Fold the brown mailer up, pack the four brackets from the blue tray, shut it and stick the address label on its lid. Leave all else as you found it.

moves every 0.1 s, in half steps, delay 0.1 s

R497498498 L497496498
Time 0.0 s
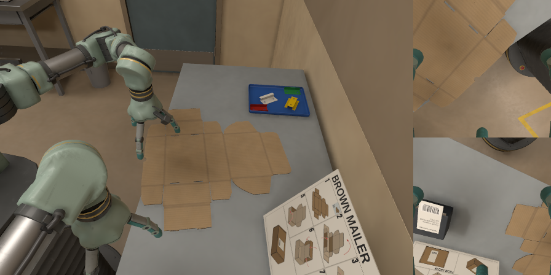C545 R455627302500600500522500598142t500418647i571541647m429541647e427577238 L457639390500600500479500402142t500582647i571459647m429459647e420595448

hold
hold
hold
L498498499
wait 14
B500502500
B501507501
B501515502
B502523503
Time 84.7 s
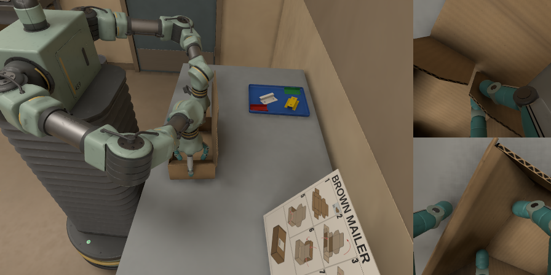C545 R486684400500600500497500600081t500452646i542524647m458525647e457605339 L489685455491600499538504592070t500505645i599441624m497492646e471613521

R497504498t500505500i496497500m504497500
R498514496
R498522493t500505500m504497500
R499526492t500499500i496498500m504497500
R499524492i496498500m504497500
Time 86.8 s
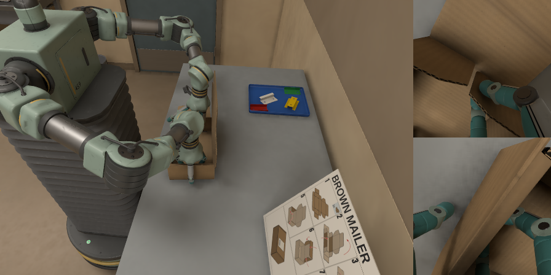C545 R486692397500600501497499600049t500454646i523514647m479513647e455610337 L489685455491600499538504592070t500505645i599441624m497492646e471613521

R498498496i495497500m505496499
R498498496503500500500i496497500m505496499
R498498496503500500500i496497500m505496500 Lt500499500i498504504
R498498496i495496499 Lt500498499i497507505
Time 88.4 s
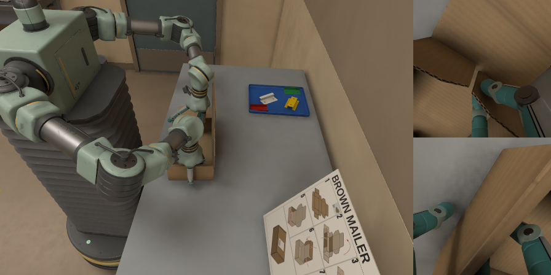C545 R485692396500600507497493600039t500455646i511512650m482511647e453611333 L489684454491600499537504593068t500507646i598445627m496494646e472614520

Rt500531490i463474464m534479473
R501500496t500531487i463474461m533479470
Rt500529488i465476464m530481474
hold
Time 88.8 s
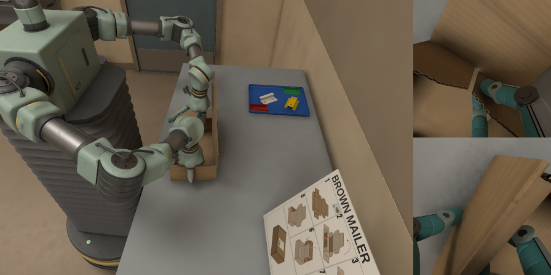C545 R486693395500600507497493600010t500471643i502499643m493500640e453612333 L489685454491600499537504593068t500507646i598446627m496494646e471613520

Rt500521491i464485467m531490476
Rt500521490i464486466m532490475
Rt500522490i464485465
Rt500523489i463485463m534490473
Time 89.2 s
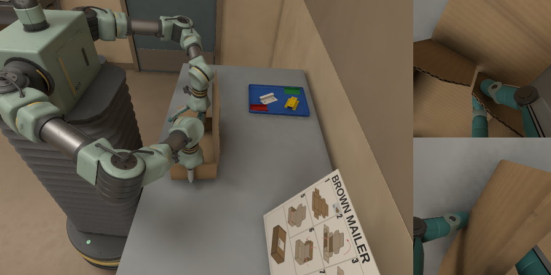C545 R486693395500600507497493600011t500475643i501494645m493495642e453611333 L489685454491600499538504592068t500507646i598448628m496494646e471613520

Rt500524488m534490472
hold
Rm535489471
hold
Rt500523489i466485466m530488474
Rt500511496i482493487m516495490
Rt500500499i499500500m500501500
Rt500499500i501501500m499501500
Rt500498499i502502499m498502499
Rt500498500i502502499m498502500
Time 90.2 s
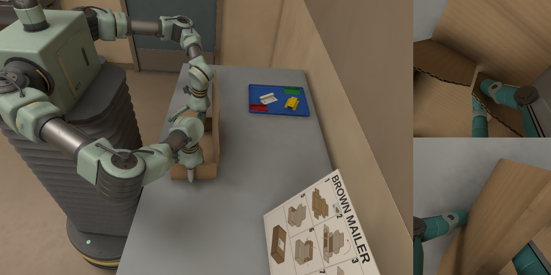C545 R486693395500600507497493600014t500471644i504495646m491496643e453611333 L489685454491600499538504592068t500507646i598447628m496494646e471613520

Rt500490501i512509500m487511502
Rt500480502i525518501m477517503
Rt500482502i528521501m479519503
Rt500491501i520516501m486514502
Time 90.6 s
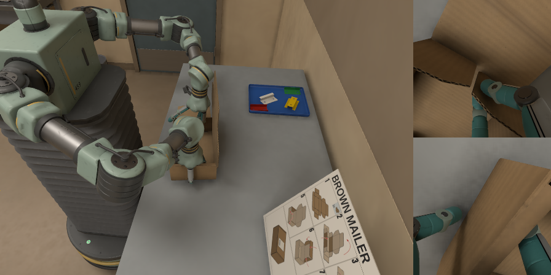C545 R486693395500600507497493600044t500456646i520507646m476508645e453611333 L489685454491600499538504592068t500507646i598447628m496494646e471613520

Rt500500501
Rt500504500
Rt500506500m498502500
Rt500506500
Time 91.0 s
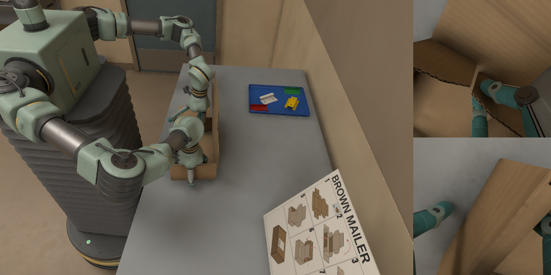C545 R486693395500600507497493600066t500454647i534519647m466519646e453611333 L489685454491600499538504592068t500507646i598447628m496494646e471613520

Rt500505500
hold
hold
hold
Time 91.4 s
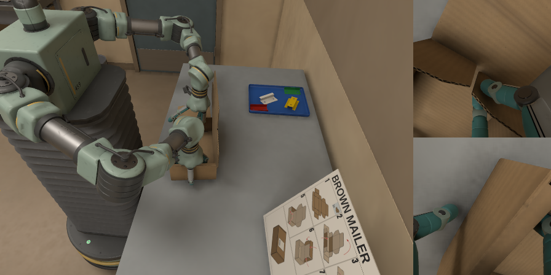C545 R486693395500600507497493600063t500460647i534519647m465520646e453611333 L489685454491600499538504592068t500507646i598447628m496494646e471613520

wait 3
R500492497497500500500
R503482492493498500500
R507468488490498500500
R509456487488496499500
R506438489
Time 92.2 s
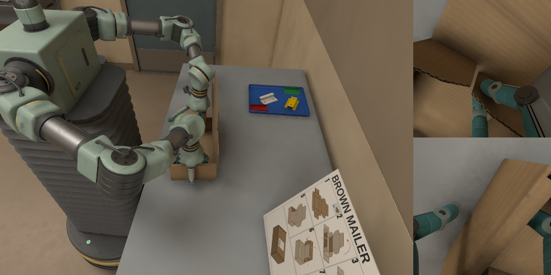C545 R487689393500600503496497600063t500460647i534519647m465520646e454608334 L489685454491600499538504592068t500507646i598447628m496494646e471613520

R504418495494498498500
R501408496
R499408494e500436493
R499426487499500502500
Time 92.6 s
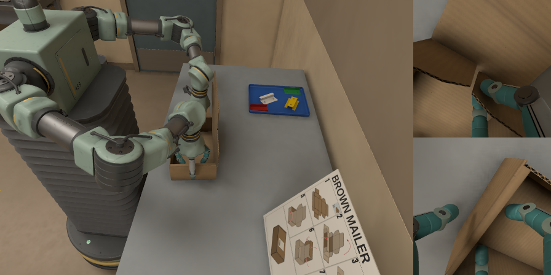C545 R488676392501600500495500600063t500460647i534519647m465520646e454599333 L489685454491600499538504592068t500507646i598447628m496494646e471613520

R501448478
R502468474
R503482472
R503496480
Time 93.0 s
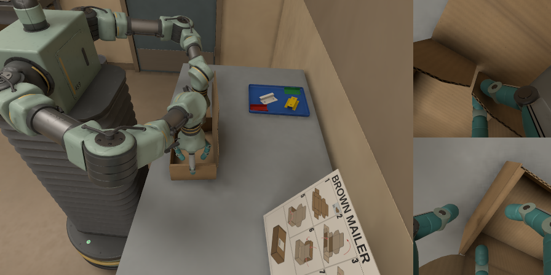C545 R488669389500600500495500600063t500460647i534519647m465520646e452593330 L489685454491600499538504592068t500507646i598447628m496494646e471613520

R502514487
R499524494
R498530499
R499526502
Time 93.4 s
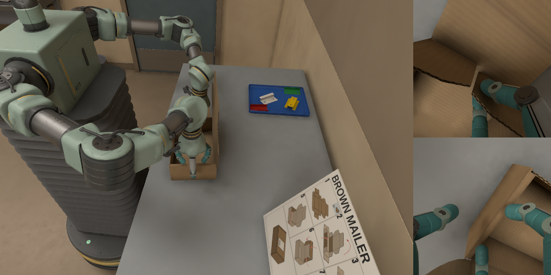C545 R488672387500600500495500600063t500460647i534519647m465520646e452595329 L489685454491600499538504592068t500507646i598447628m496494646e471613520

R499524502
R497526500i500501501m500501501
Ri499502501
Ri499503502
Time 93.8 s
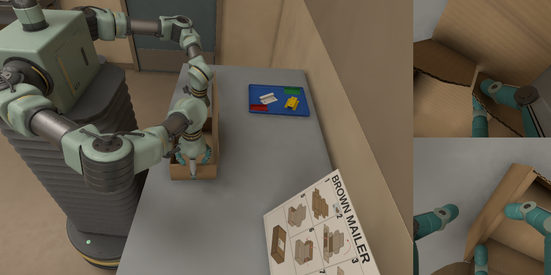C545 R489672387500600501495499600063t500460647i535518645m466518645e452596329 L489684454491600499538504592068t500507646i598447628m495494646e471614520

Rm500503502
Ri499504502
Ri499504503
Ri498504503 Lt500514500i500494498m491495500
Ri498505503m499503502 Lt500511498i500491496
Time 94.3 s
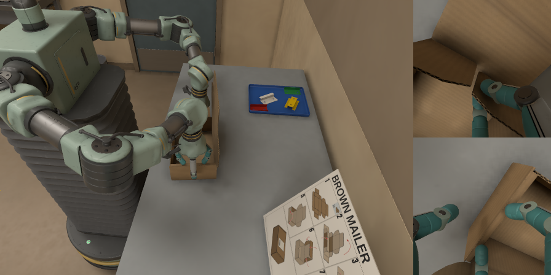C545 R489672387500600502495498600063t500460647i535518646m466519646e452596329 L489685454491600499538504592070t500509645i598446627m494494646e471614520

Lt500511497i499490495m491495499
Rm500503502 Lt500515499i498494499m491495499
Ri499505503 Lt500518502i499498500m489493500
Ri499506503 Li501503500m487492501
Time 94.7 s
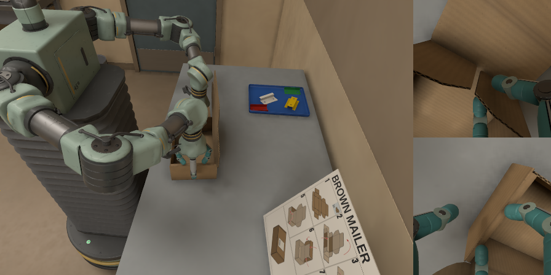C545 R489672387500600502495498600063t500460647i534519646m465520646e452596329 L489685455492600499539504592095t500529644i598437623m483487645e471614520

Rm500503502 Lt500506502i501510505m489493502
Li501514505m493496501
Ri500506502 Li501515504
Li499511504
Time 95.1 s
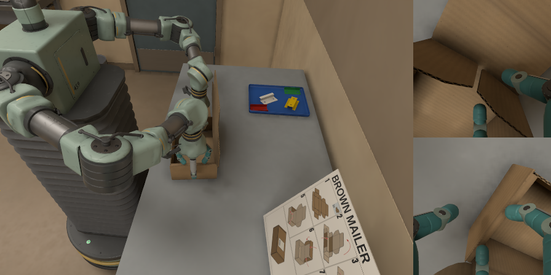C545 R489672387500600502495498600064t500460647i533521647m465521647e452596329 L489685454492600499538504592105t500535646i600450627m472480646e471614520

Ri501504502 Li496503504
Rm501501501 Li495491501
Li497487498
Ri502503502 Li498486495
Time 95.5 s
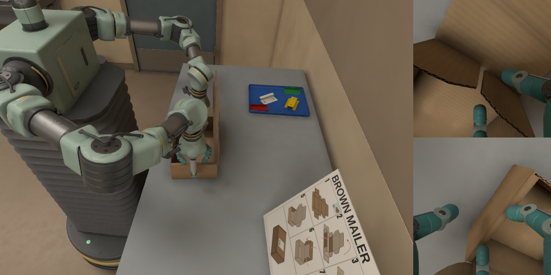C545 R489672387501600502495498600064t500460647i533521647m465521647e452596329 L489685455492600499538504592105t500535646i598445627m472480646e471614520

Rm501500501 Li490495505m499503500
Ri502502502 L498482499t500495499i467522524m505506498
Rm501500501 L494458498t500494499m506506498
L493428502i473522519
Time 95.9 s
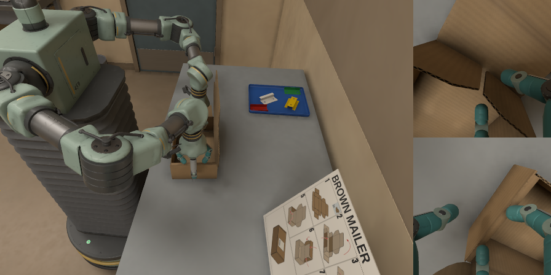C545 R489672387501600502495498600064t500460647i533522646m465520647e452596329 L488683455492600499539504592087t500531646i580452641m475485645e471613521

Ri503500502 L494408508t500514501i463524508m486493502
Ri504499502m502501501 L494416528492494501500i459525498
L494444552481488506500i460523490
Ri504498502 L491476590463476510500i473515490m495497500
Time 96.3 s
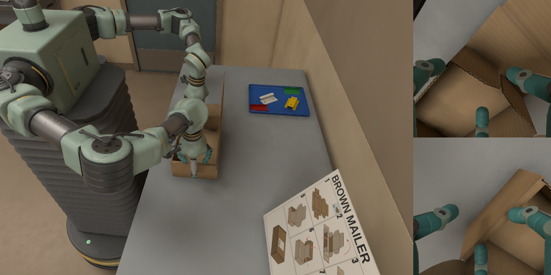C545 R489672388501600502495498600065t500460647i533526646m466519647e452596329 L487671458492600496536507593068t500544647i534481645m463479647e470606527

L485496621448468514500i500499500
Ri503496502m501502501 L483506644436460513500i511493505
Ri503495502 L481510655431458509500i512493505e322534674
Ri504495502 L481516650430458503500
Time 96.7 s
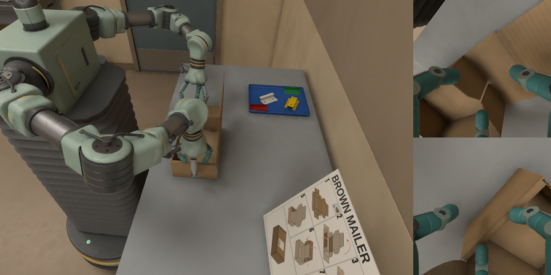C545 R489672388501600502496498600064t500460647i533525646m466519647e452596329 L485671478489592463516539591072t500545647i536479646m461478647e448613555

Ri504494502m501503501 L484524640433460500500
Ri505494502 L488532611445466497500
Ri505493502m501504501 L493536577458474496500
L496528542475482497500
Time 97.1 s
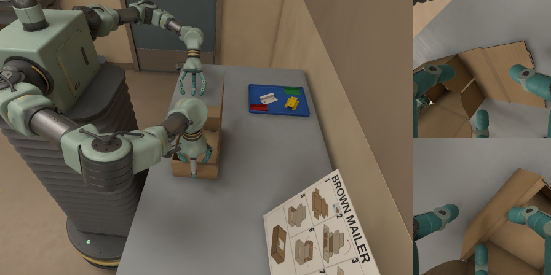C545 R489672388501600502496498600064t500460647i532525646m465519647e452596329 L483675497499574433500567574073t500545647i538478646m461478647e425614571

Ri506492502
Ri506491502 L499506504
Rm501505501
Ri506490502
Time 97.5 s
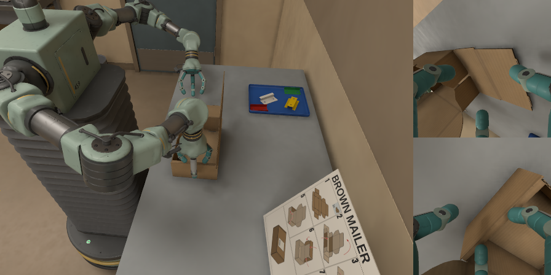C545 R489672388501600502496498600064t500460647i533525646m466518646e452596329 L483678500503571429497571571073t500545647i538478646m461478647e422615572

Ri506489502
Ri507489502m501506502
Ri507488502
Ri507487501 L499498494
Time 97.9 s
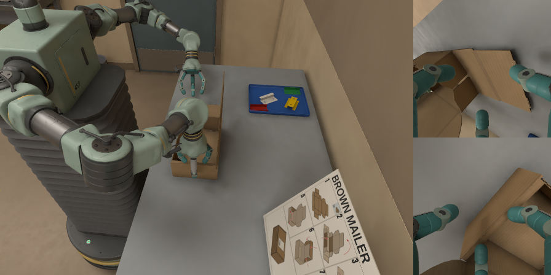C545 R489672388501600502496498600063t500460647i533523647m466518647e452596329 L483678500503571429497571571073t500545647i538478646m461478647e422615572

Ri507487501m500507501
Ri508486501m500508501
Rm499509501
hold
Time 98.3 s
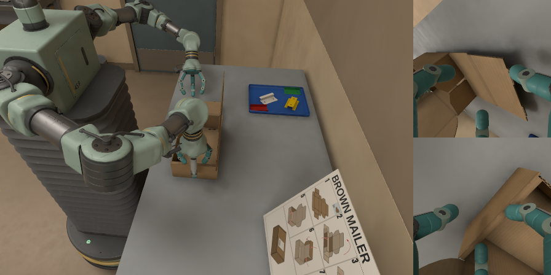C545 R489673388500600502496498600061t500460647i534510645m467523647e452597329 L483678499503571429497571571073t500545647i538478646m461478647e422615572

Ri509497503m498498500
Ri510504504m499495499
Ri510508505
Ri510512505
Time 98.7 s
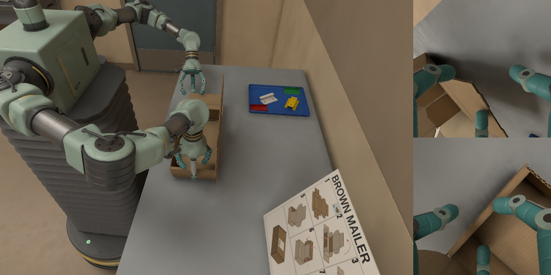C545 R489674387499600500495500600061t500460647i535502643m466521647e452597330 L483678499503571429497571571074t500545647i538478646m461477647e422615572

Ri511514505m500499500 L501498496
Ri512517505 L525496476500512500500
Ri512518505 L557494450500526500500m500501500
Ri513519505 L573494432500528500500
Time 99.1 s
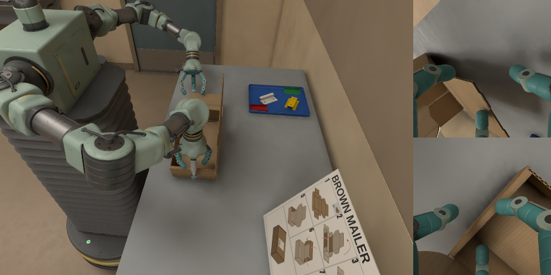C545 R489673387499600500495500600060t500460647i534507644m466520647e452596330 L486678497499571429501571571074t500545647i538478646m461477647e426617569

Ri514519505 L569494429
Ri515519505 L549496440
Ri515519505 L532496454
R492520497i514518504 L517498470
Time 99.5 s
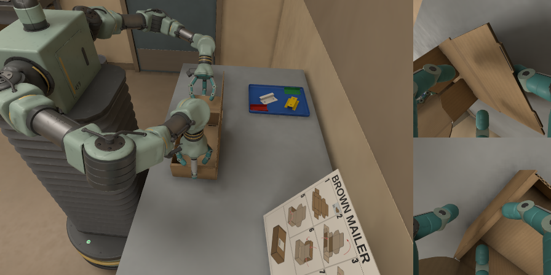C545 R489673387498600501495499600063t500460647i534518645m466520647e452596330 L496677487493571430507571570074t500545647i538478646m461478647e439622561

R492520497i515516504 L509500484
R492516497 L503504492
R492512497 L501508496
R492506497i515509503m500497500 L500512497
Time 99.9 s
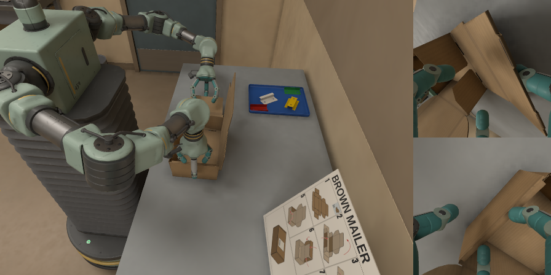C545 R489673387499600501495498600066t500460647i534526647m466522647e452596329 L497678485493571430507571570074t500545647i538478646m461478647e440622559

R492502497m500496499 L498516499
R492496497i514507502 L497520498
R492492497i511505501m500495499 L496524499t500499500
R494486498i506501500m500499500 L497526498
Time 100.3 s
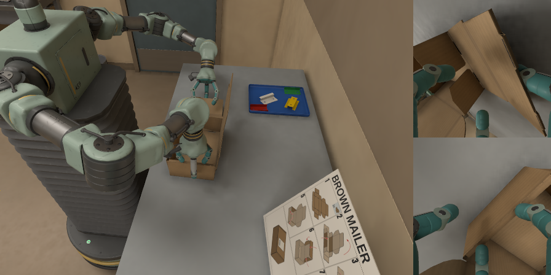C545 R489672387499600500495499600073t500460647i544531649m466519646e452596329 L497682485493571430507571570074t500545647i538478646m461478647e440624559

R496478499i501497500m500501501 L497528498
R497478500i492490498 L497520498
Ri489490498m500501500
Ri491492498
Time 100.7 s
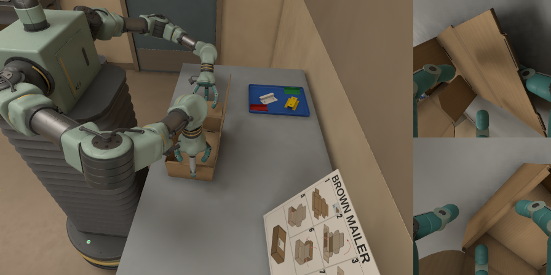C545 R488669387500600500495500600068t500460647i539524648m465520647e452594329 L497686485493571430507571570074t500545647i538478646m461478647e440626558

hold
L498498499
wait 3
R498498496i499500500
R498500493 L497496500
hold
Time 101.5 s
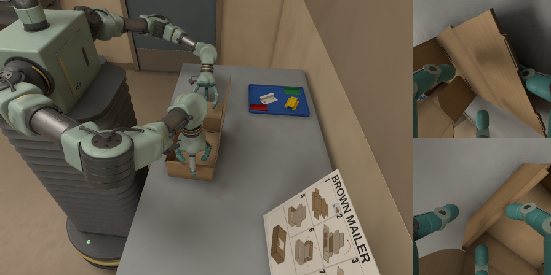C545 R488669387500600500495500600064t500460647i535520647m465520646e452594329 L497686485493571430507571570073t500545647i538478646m461478647e440626558

hold
hold
hold
R483502530496520499500
R471508556490538500500
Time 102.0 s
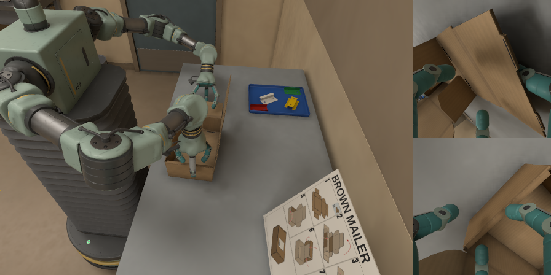C545 R488669387500600500495500600064t500460647i535520647m465520646e452594329 L497686485493571430507571570073t500545647i538478646m461478647e440626558

R471522563490538500500
R484536545
R492554524
R497568510
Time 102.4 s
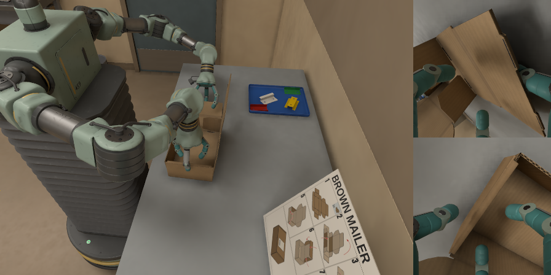C545 R485673395499600495513505599064t500460647i534520647m465520646e457598337 L497686485494571429507571570073t500545647i538478646m461478647e440626558

R498590503
R498600499
R498592499
R498568499 L497496498
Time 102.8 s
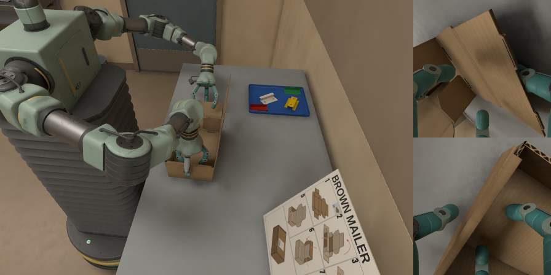C545 R485688396499600495514505599064t500460647i534520647m465520646e457608339 L497686485494571430507571570073t500545647i538478646m461478647e440626558

R498538499 L499492492500504500500
R497518498 L501484486497506500500
L501476476497508500500
Rm500502501 L500468466497508500500
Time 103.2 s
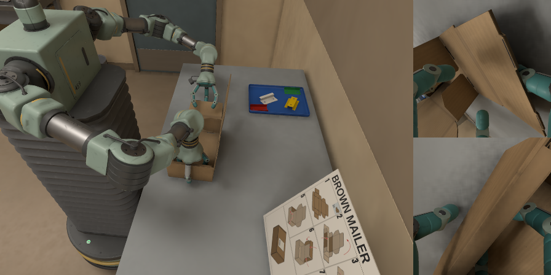C545 R485693397500600496514504599063t500460647i534519646m465518646e456611339 L497684484492570429508571570073t500545647i538478646m461478647e441626557

L499462454
Ri500502501 L495458446500504500500
Rm500503501 L492458440508502499500
L491460438517502497500
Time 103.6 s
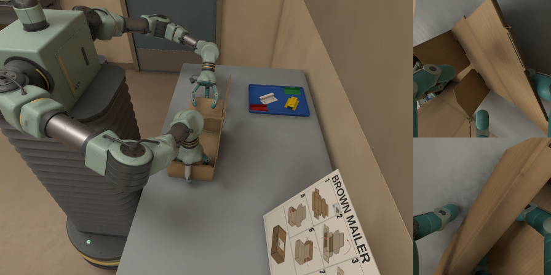C545 R485693397500600496514504599063t500460647i535519646m466519646e456611339 L497679477490570429510572569074t500545647i538478646m461478647e444624555

Ri500502502m500503502 L491460438525500496500t500499500
L491458438531500495500
Ri499503502m499504502 L490456433538500496500
R495512496 L489456427544500495500
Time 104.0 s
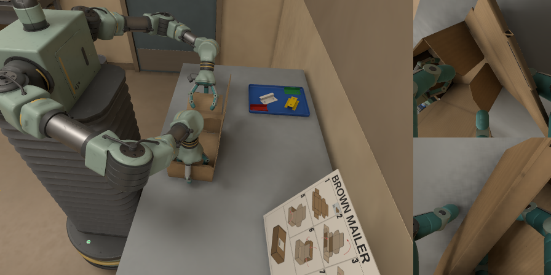C545 R485693397500600496514504599063t500460647i535519646m466519646e456611339 L495673468491579439512561578075t500547647i538478646m461478647e451619551

L487464416553500492500t500497500
L488474409559500491500e596434390
L486484405554500490500
Rm498504501 L488488409545500493500
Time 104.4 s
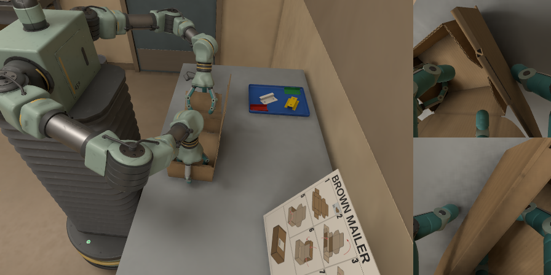C545 R485693397500600496514504599063t500460647i535519646m466519647e456611339 L494668456494593464514536592074t500546647i538478646m461478647e465610535

Ri499503501 L490494433528500496500
Rm498504501 L495494466511500498500t500498500
L503484527492500501500
L509468579478500503500
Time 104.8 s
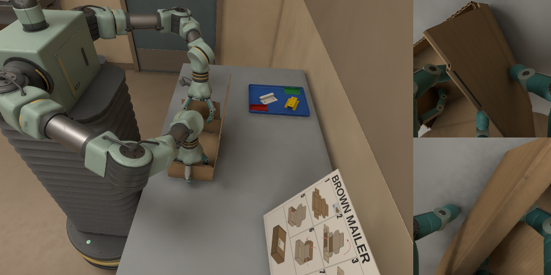C545 R485693396500600497514503599064t500460647i535520646m466520646e456611339 L492668446497598479514521597074t500545647i538478646m461478647e470606526

L515446615468500503500
L517428629465500504500
L516406626466500505500t500498499
L515394615472500504500t500499500
